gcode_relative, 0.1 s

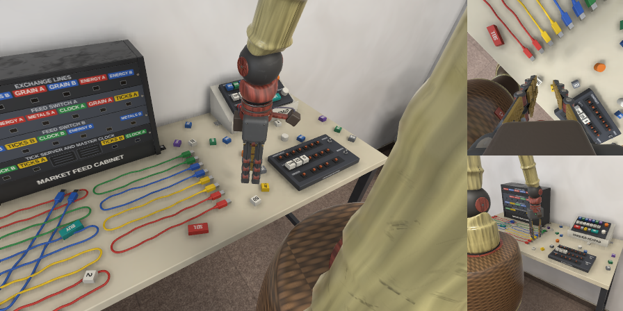R 405 72 96, 0 -1 -100, 93 -37 1, 36. Base. Camera -57 274 570, 72 -24 -65, -29 -96 3

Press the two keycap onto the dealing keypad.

G91 G1 X-9.0 Y26.0 Z0.5 A-0.1 B0.1 C-5.7 S36.1
